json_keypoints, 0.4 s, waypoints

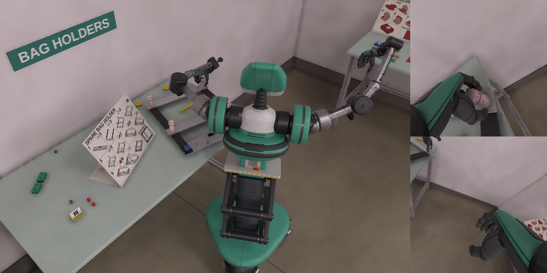R 475 -522 356, 0 1 -100, 83 56 1, 45, tips 15 17 124, 21 76 125, 4 76 125, -13 77 122, -28 79 109. L 614 404 62, 0 0 -100, -46 -89 0, 44, tips 15 -17 124, 23 -77 125, 7 -76 125, -10 -40 66, -21 -39 60. Base. Camera -1289 -26 1361, 72 16 -67, 20 -98 -2
{"right": {"points": [474.9, -522.3, 476.0, 448.5, -539.7, 355.8, 501.7, -503.3, 356.2], "thumb": [15.1, 16.8, 124.3], "index": [21.0, 76.4, 125.0], "middle": [3.6, 76.4, 125.1], "ring": [-13.0, 76.8, 122.0], "little": [-27.6, 78.8, 108.9]}, "left": {"points": [613.6, 403.5, 182.3, 599.0, 375.4, 62.2, 628.3, 432.3, 62.4], "thumb": [15.0, -17.4, 124.2], "index": [23.5, -76.8, 125.2], "middle": [6.5, -76.1, 124.9], "ring": [-9.7, -40.4, 66.3], "little": [-21.4, -38.8, 59.8]}, "base": [0.0, 0.0, 0.000]}

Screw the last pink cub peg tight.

{"right": {"points": [474.3, -521.9, 476.4, 448.0, -539.4, 356.2, 501.3, -503.0, 356.6]}, "left": {"points": [612.8, 403.4, 182.0, 602.9, 384.5, 62.0, 623.0, 423.1, 62.1], "thumb": [15.1, -26.8, 124.2], "index": [23.5, -66.7, 125.3], "middle": [6.5, -67.0, 124.9], "ring": [-9.8, -40.6, 65.5], "little": [-21.3, -38.7, 59.9]}, "base": [0.1, -0.3, -0.001]}
